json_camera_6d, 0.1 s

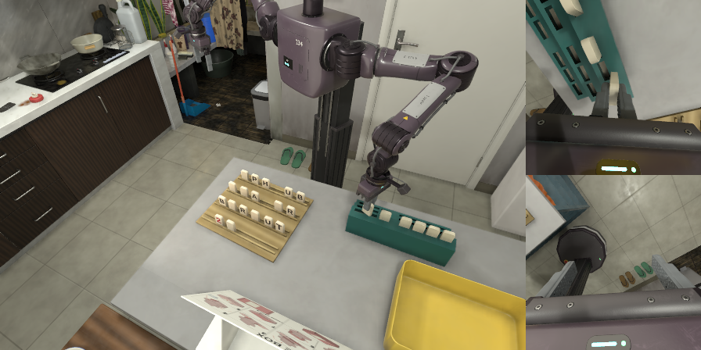R -263 -499 1345, 7 72 69, -55 -55 63, 110. L 356 101 1007, 6 72 69, -81 44 -39, 11. Base. Camera 943, -6 -72 -69
{"right": {"position": [-0.263, -0.499, 1.345], "rotation": [-0.834, 0.420, -0.357, -0.547, -0.553, 0.628], "gripper": 0.110}, "left": {"position": [0.356, 0.101, 1.007], "rotation": [0.585, 0.537, -0.608, -0.809, 0.439, -0.390], "gripper": 0.011}, "base": [0.000, 0.000, 0.000]}

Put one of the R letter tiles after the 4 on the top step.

{"right": {"position": [-0.263, -0.499, 1.345], "rotation": [-0.834, 0.420, -0.357, -0.547, -0.553, 0.628], "gripper": 0.110}, "left": {"position": [0.374, 0.103, 1.010], "rotation": [0.829, 0.348, -0.438, -0.556, 0.601, -0.574], "gripper": 0.000}, "base": [0.000, 0.000, 0.000]}
